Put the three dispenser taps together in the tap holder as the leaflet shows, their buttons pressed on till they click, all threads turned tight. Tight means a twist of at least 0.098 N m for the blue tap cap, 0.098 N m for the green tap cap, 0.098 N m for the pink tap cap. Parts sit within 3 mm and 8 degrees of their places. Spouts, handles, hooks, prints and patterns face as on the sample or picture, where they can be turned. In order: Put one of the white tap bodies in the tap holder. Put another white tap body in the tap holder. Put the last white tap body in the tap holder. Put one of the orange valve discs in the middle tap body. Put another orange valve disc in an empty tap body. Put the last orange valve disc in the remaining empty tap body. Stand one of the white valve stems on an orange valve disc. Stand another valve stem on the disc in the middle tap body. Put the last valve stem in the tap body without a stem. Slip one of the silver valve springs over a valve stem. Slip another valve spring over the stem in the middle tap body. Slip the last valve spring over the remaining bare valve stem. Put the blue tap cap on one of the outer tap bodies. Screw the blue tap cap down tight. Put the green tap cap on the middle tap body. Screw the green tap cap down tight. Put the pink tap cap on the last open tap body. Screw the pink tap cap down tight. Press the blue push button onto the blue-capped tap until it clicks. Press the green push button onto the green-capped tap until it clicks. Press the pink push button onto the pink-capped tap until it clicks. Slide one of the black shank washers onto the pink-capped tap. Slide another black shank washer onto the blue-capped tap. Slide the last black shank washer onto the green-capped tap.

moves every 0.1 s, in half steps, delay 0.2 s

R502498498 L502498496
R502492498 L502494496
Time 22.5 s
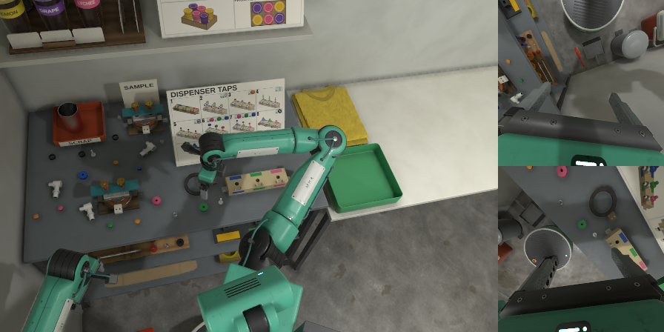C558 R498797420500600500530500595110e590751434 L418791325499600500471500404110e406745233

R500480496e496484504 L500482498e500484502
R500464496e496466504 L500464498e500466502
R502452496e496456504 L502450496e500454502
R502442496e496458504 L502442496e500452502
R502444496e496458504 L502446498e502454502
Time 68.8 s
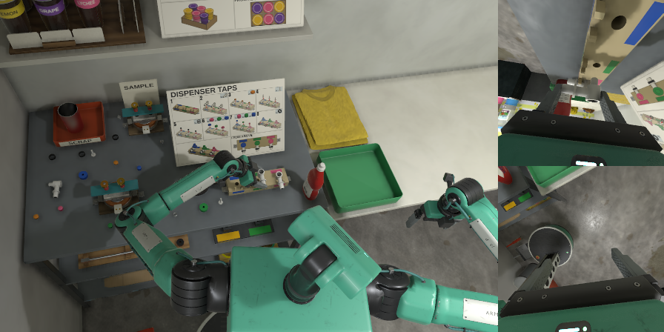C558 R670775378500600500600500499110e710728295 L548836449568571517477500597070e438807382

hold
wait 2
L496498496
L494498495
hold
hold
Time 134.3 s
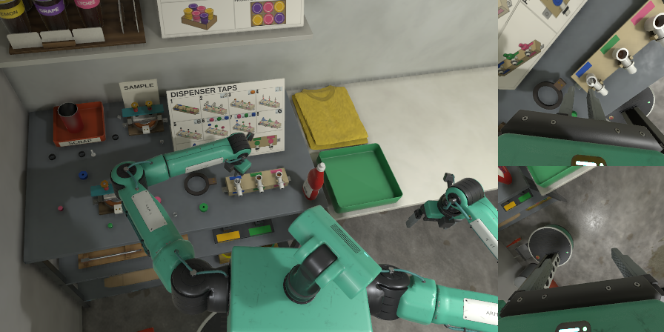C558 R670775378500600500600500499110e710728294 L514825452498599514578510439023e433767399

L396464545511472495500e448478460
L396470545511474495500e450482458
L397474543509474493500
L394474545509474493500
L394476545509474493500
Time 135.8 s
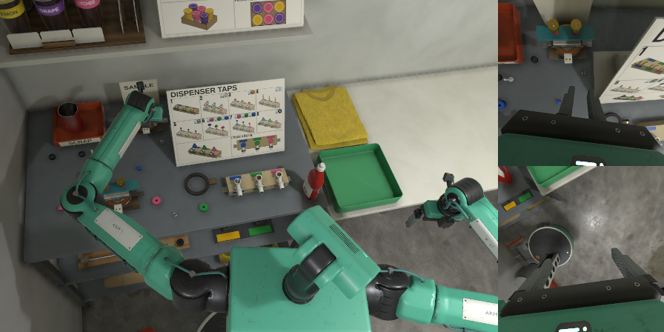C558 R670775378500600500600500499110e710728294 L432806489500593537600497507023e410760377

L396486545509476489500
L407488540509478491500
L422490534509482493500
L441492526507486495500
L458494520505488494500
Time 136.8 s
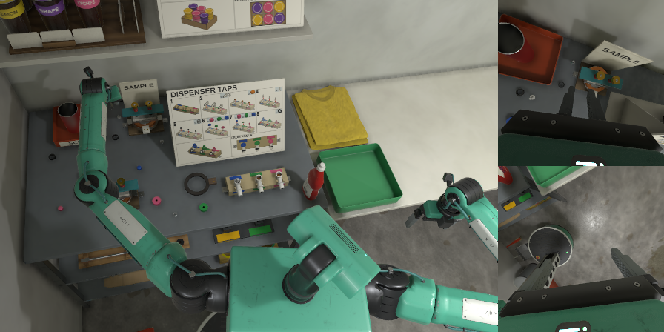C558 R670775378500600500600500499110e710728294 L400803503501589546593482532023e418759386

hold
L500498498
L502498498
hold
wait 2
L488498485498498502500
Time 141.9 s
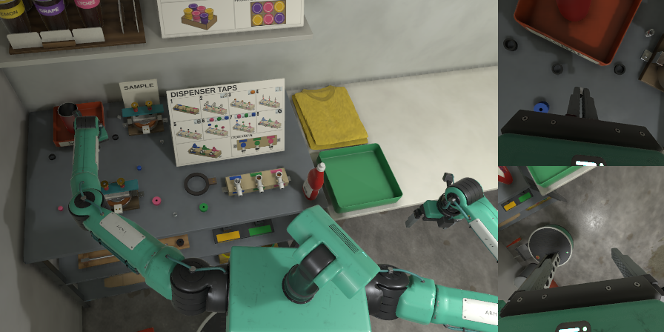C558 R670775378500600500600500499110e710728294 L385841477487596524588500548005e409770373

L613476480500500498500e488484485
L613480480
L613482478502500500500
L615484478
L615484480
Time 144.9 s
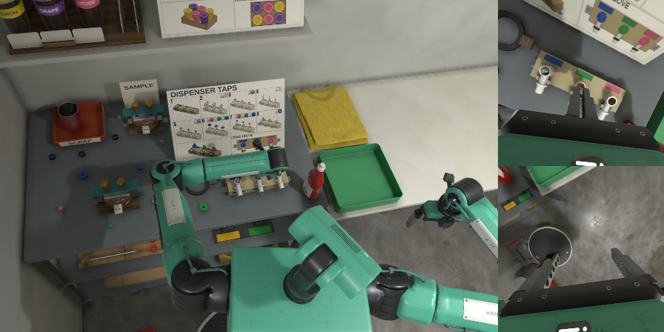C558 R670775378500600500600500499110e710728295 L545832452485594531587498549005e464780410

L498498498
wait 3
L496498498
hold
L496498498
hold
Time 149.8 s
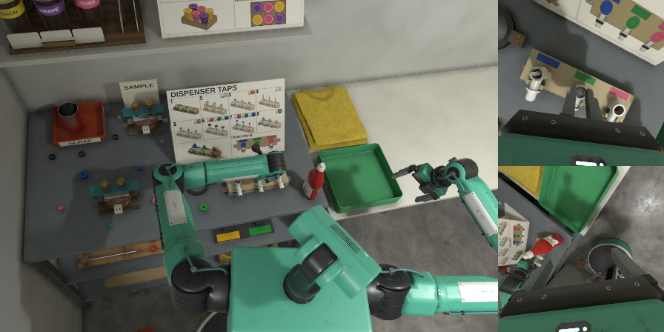C558 R666790427460588525566546441110e716753327 L545841454484594531588498548017e464783410

R466570641490558537500e475550602
R464572629490554533500e469548595
R463568615491550529500e466544587
R465560597491544525500e465538577
R471550579492536519500e467530565
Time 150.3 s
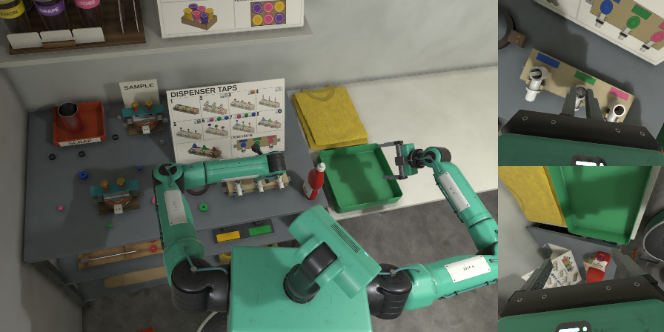C558 R657809464449576541510552415110e709766352 L544841454484594531588499548017e464783410

R475540564494528515500e470522555
R479530546495522511500
R487518527497514506500
R493504509
R498498500
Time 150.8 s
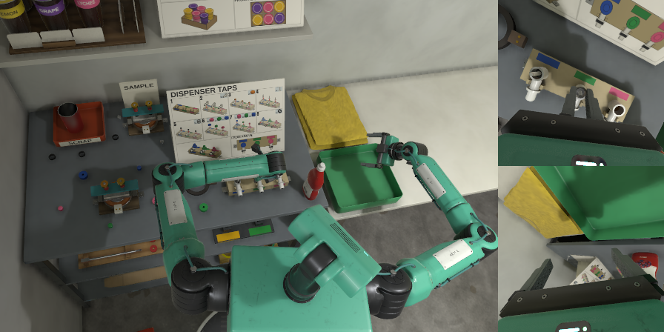C558 R651820482450571549479545413110e702772364 L544841454484594531587499548017e464783410

hold
hold
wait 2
R496496498
R494494495
hold
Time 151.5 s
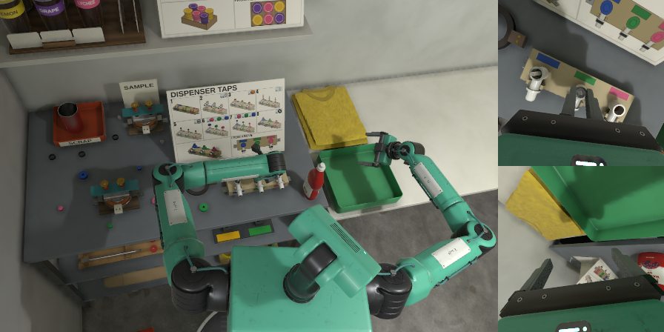C558 R651821483450571550478545414110e702772365 L544841454484594531587499548017e464783410

hold
R499498494500500502460 L498496498
R504498482498502502460 L498488500
R512498467498506504460 L498476498
R520498448495508506460 L496460498498506500500
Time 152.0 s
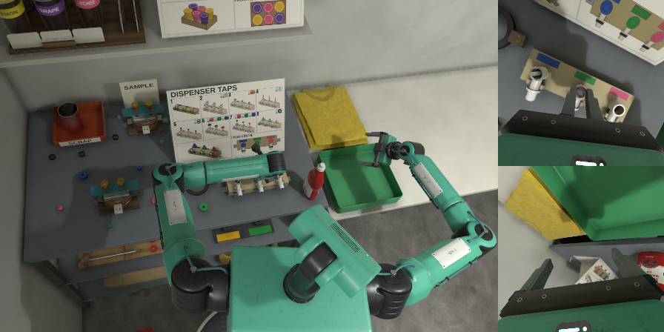C558 R651821482450571550477545414089e703772363 L544840454484594531588499548017e464782410

R528502433493510507460 L496444498492512501500
R533508419491512509480 L494430499488520501500
R536516413491514509500 L490424499484526500500
R533520421491512509500 L482420500482528498500
R526520432491510507500 L474422503482528498500
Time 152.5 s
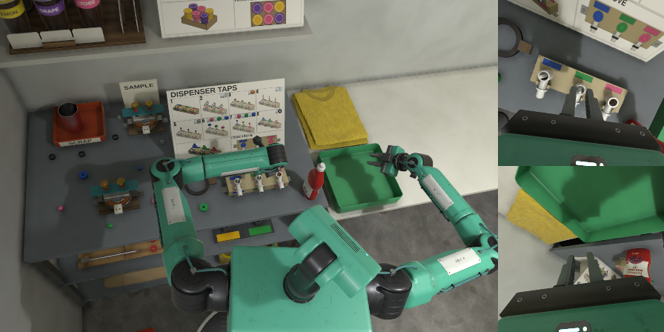C558 R658823466450571550467538414022e711767347 L544828454487596526592502539017e462774411

R518522450493508505500 L467424504482530498500
R512522467495506506500 L461428504482530498500
R506516483498504504500 L455430505482530496500
R501510490498502502500 L453434507483528494500
R498504496 L453444505487526494500
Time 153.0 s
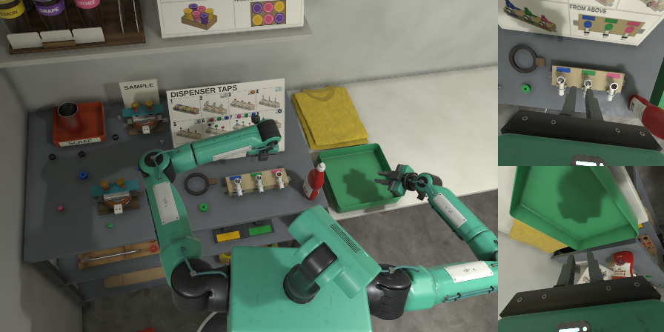C558 R664829453450570550458531415022e713764337 L536808455494599513599505512017e454764411

L457456503488522497500
R498498498 L463468504490518497500
L472478503492512497500
L478488500496508498500
L486494498
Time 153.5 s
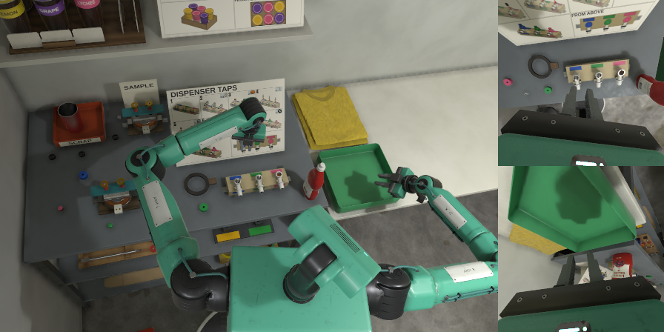C558 R664830452450571550457530415022e713764337 L526796457500600502600501492017e448760408

L492496499500502500500
hold
L498498498
hold
B500500501
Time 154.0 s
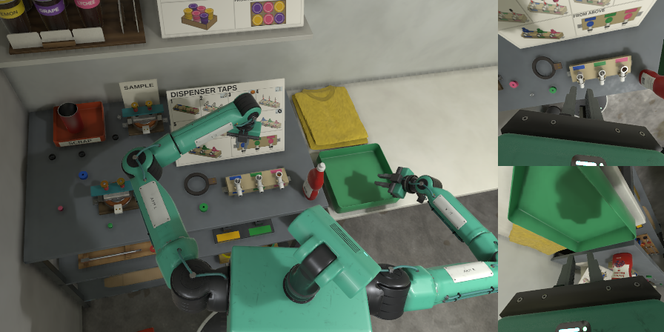C558 R664830452450571550457530415022e713764337 L524795457500600501599500489017e447759408

B504497510
B511493527
B519489545
B524487557
B526486561
B524487557
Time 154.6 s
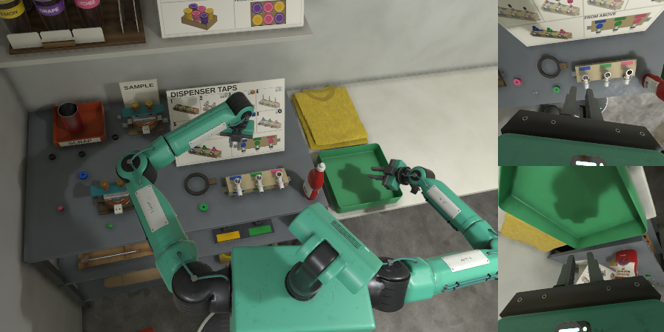C558 R653830467445570545465530411022e712764363 L513795459500600501600500498017e439759402

B519489546
B512493529
B506497514
B505495516
B510489532
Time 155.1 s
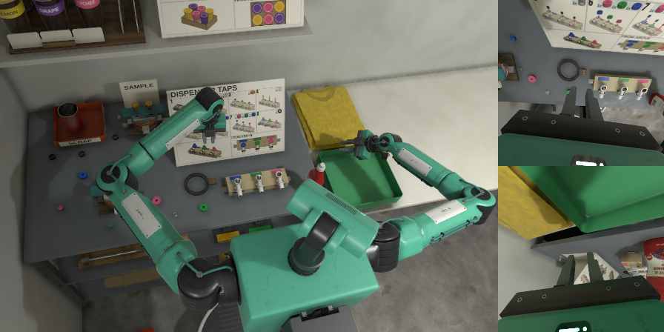C558 R629830491439571536480530407022e706763393 L493795461500600500599500514017e430759393

B517483550
B521481559
B521480561
B519482555
B514486542
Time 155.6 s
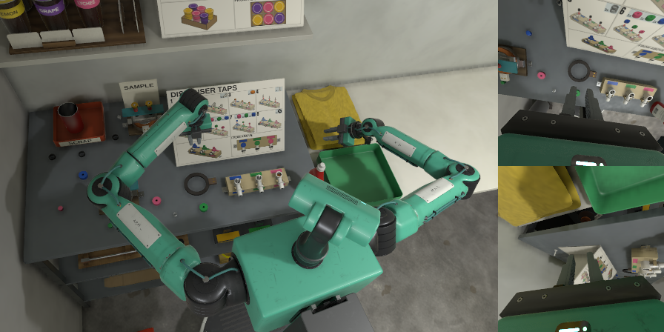C558 R607831509434571526495530405022e696764427 L476795458500600500596500529017e425759380

B508493523
hold
hold
hold
hold
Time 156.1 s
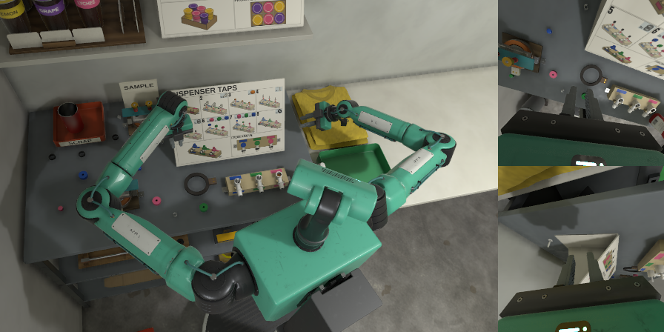C558 R591830518432571519504530405022e690763442 L466795455500600501592500538017e422759374

hold
hold
hold
hold
R489506505498502500500
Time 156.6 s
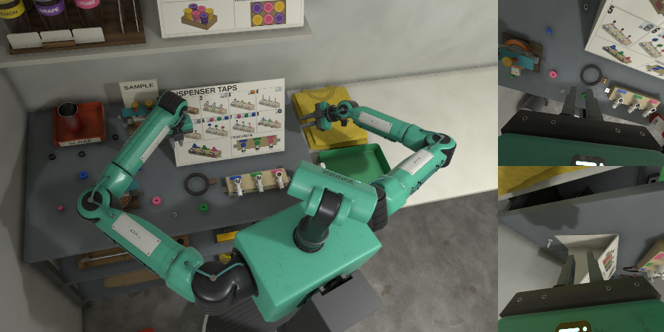C558 R591830518432571519504530405022e690764442 L466795455500600500592500538017e422759374

R480516518496506502500
R474520539494508503500
R473520559492510503500
R471516579490512503500
R468512589488514503500
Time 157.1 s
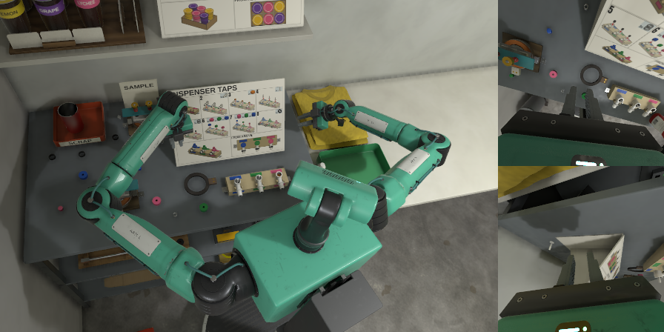C558 R587834524432570519500526404022e683769448 L466795455500600501592500538017e422759374

R462508592488516503500
R456508592488516503500
R446504587488516503500
R437502580488516503500
R425502564490514503500
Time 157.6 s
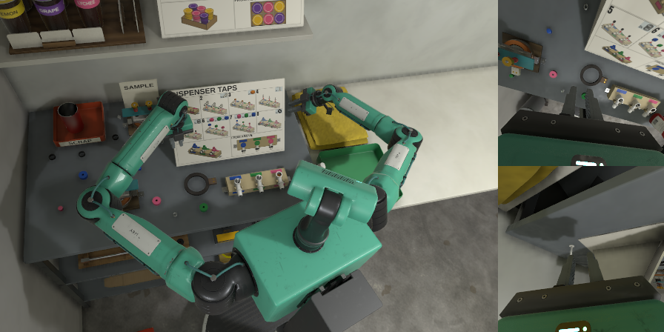C558 R577837548432571519487514402022e662779461 L466795455500600501592500538017e422759374

R415504545490514503500
R417508519492512503500
R428510498492512501500e442502516
R449518484494510501500e465504508
R468518482496506502500
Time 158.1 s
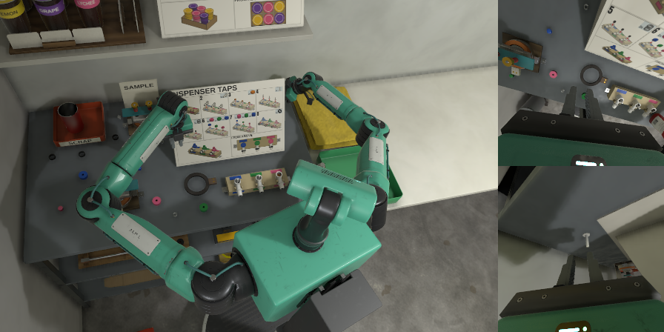C558 R557839561432571520476504403022e640782469 L466795455500600500592500538017e422759374

R485518486498504502500
R493512493
hold
hold
hold
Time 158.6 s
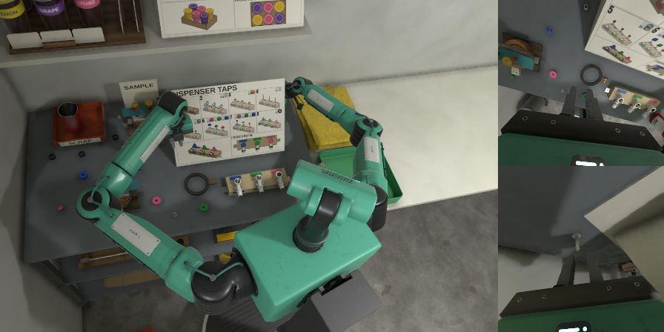C558 R551843558432571521471500404022e638784470 L466795455500600501592500538017e422759374

R502502500
R502508504
R500516502498500500500
R498520498
R500522496
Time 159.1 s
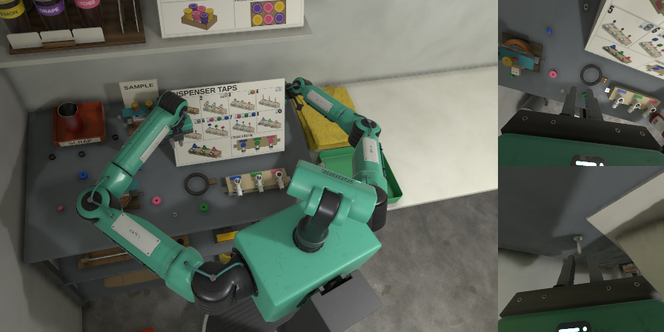C558 R551846559432571520471500404022e636785470 L466795455500600501592500538017e422759374

R500518496
R500510496
R498504496
hold
R498500496
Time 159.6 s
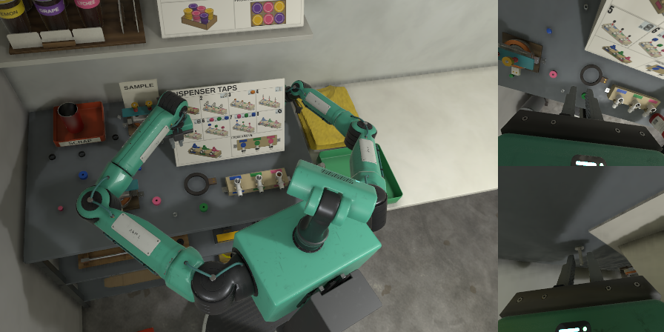C558 R551850559432571520471499404022e634787469 L466795455500600501592500538017e422759374

R500498498502500500477
hold
hold
hold
hold
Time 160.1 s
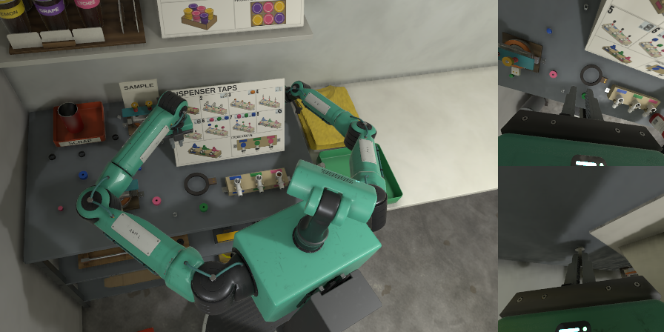C558 R551850559432570520472500404005e634787469 L466795455500600501592500538017e422759374

hold
R500484496
R502472496500498498500
R518454500501492494500
R540446500503482490500
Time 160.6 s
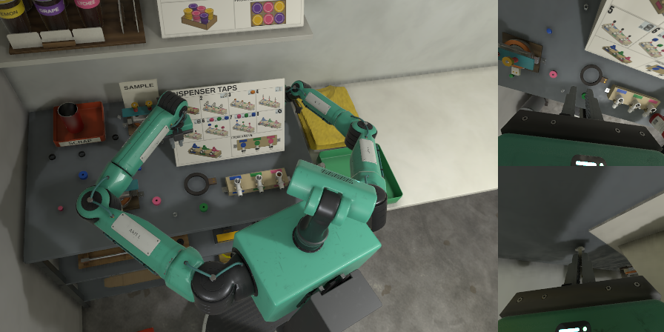C558 R551848559432571520472500404005e635786469 L466795455500600500592500538017e422759374

R573452492504474486500
R593466476504468484500
R599474457504466484500
R591476438504464486500
R577478418502464486500
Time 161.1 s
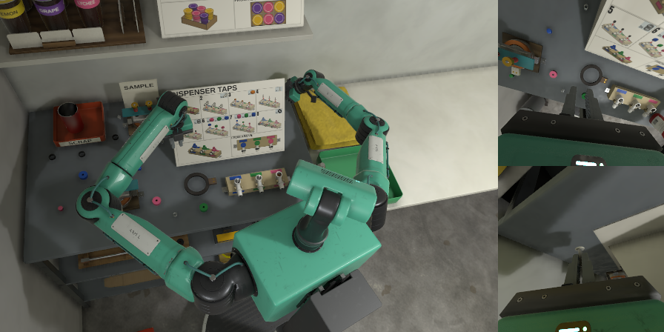C558 R570838555438578508495506400005e647778468 L466795455500600500592500538017e422759374

R563478406501464488500
R548478397501462490500
R536476393499462492500
R524476390499462492500
R514476391499460494500e541478476
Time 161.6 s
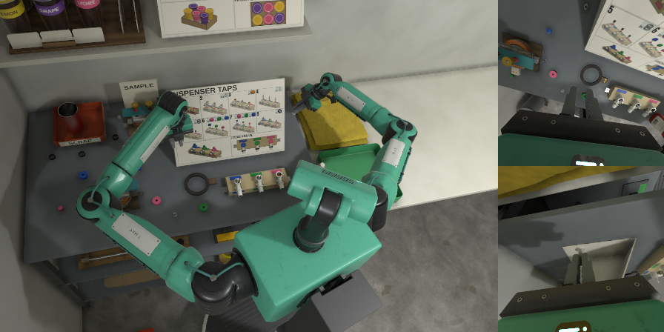C558 R586833532447584491528507404005e667772460 L466795455500600500592500538017e422759374

R504478390496460496500e530478483
R496478389496462498500
R490478390496462498500
R484480392494460499500
R475482395494460501500
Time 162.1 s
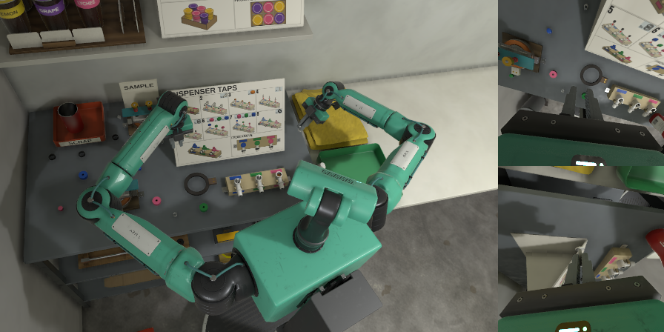C558 R588828504457586473559504419005e678766454 L466795455500600500592500538017e422759374

R469486396492462503500
R465488398492462503500
R461490401491462505500
R454494404491464507500
R451500410489464509500
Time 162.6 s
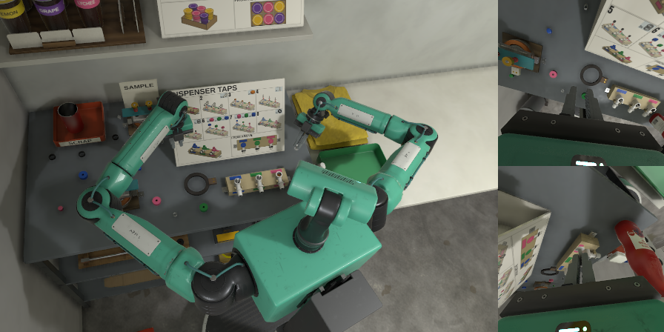C558 R580825478468583455583501444005e677767454 L466795455500600500592500538017e422759374

R454506425491468509500e459520526
R458512439491474507500
R467516456493480505500
R475518471495486506500
R486516484498490504500
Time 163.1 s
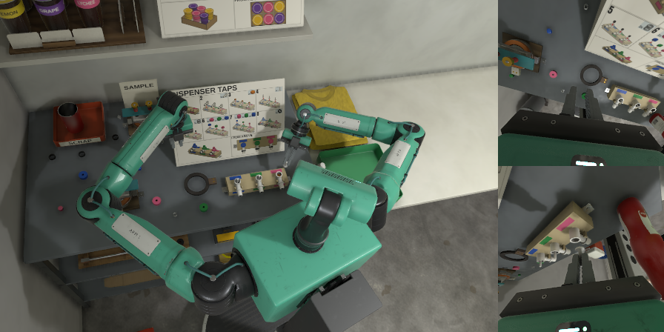C558 R569828461477577441595503468005e668773459 L466795455500600501592500538017e422759374

R495512491
R498504496500498502500
hold
R500498498500500500500
hold
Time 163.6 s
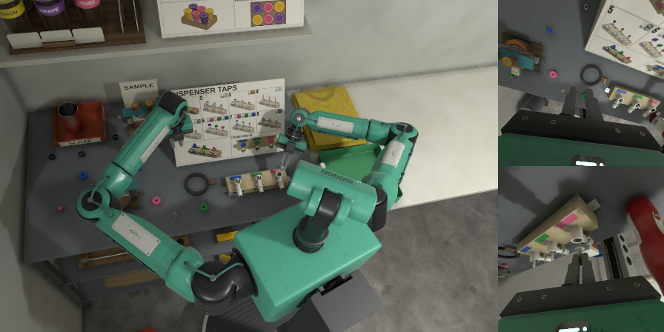C558 R567831459478576439596505472005e666775460 L466795455500600501592500538017e422759374

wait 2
R498500496
R497502494
R495504491
R495506493502500498500
R497506494
R497508494
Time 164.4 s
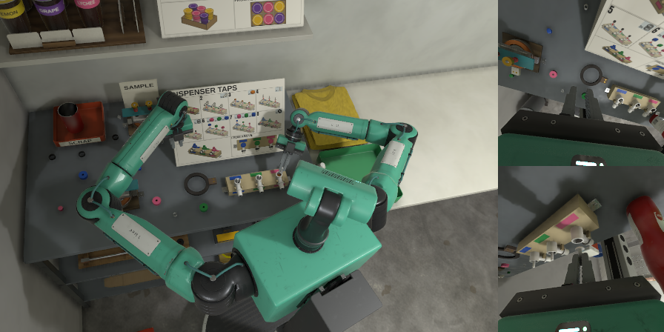C558 R567832458479576439596505472005e665775460 L466795455500600501592500538017e422759374

R498508496
R498508498
R498508498
R498508498
R500508498
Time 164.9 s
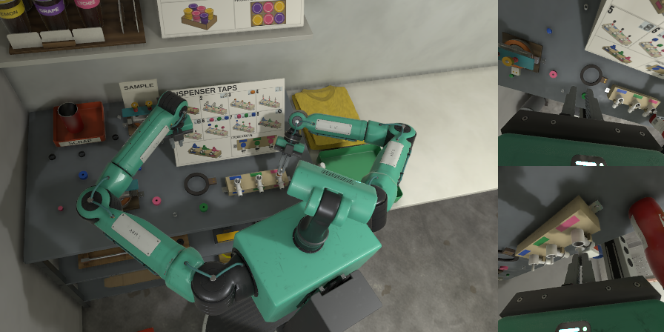C558 R566834458479577439596504472005e665777460 L466795455500600501592500538017e422759374

R500508500
R500508500
R500508498
R500508498
R500506498
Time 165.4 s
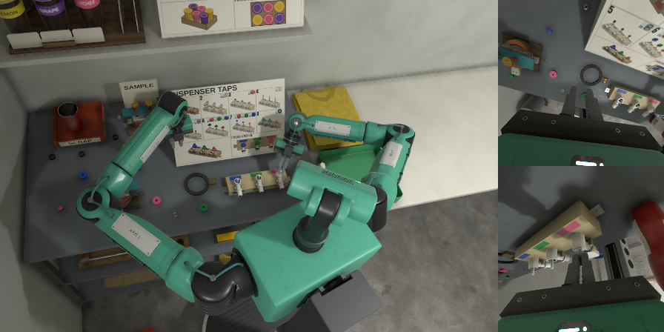C558 R566837458479577439596504472005e664778460 L466795455500600501592500538017e422759374

R500504498
hold
hold
hold
R498498498500500500512
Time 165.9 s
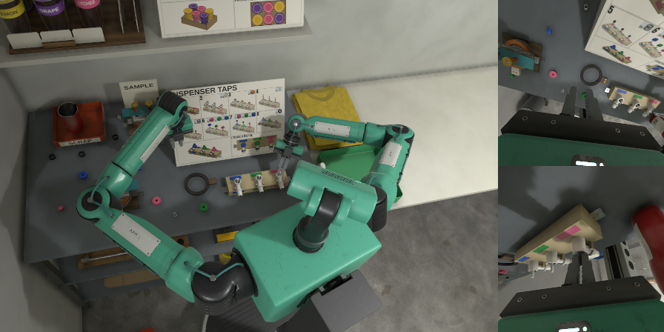C558 R566839458479577439596504472005e664778460 L466795455500600501592500538017e422759374

hold
hold
R500498496
hold
hold
hold
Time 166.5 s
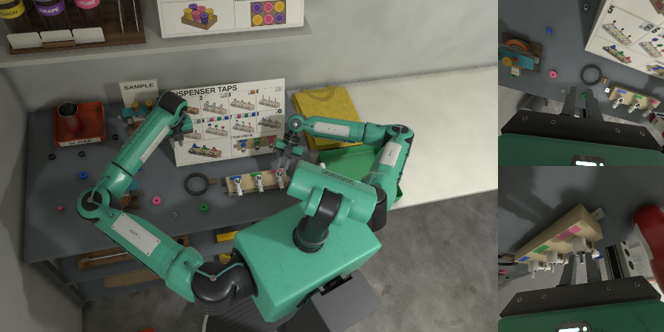C558 R566839458479577439596504472017e664778460 L466795455500600501592500538017e422759374

R500488498 L498500480500500500511
R500474498 L498504462500498500500e481490472
R504456500505504494500 L496514443e472484459
R511444505511508491500 L495524431500496500500e469498448
R532444520518512486500 L497542421e468520440
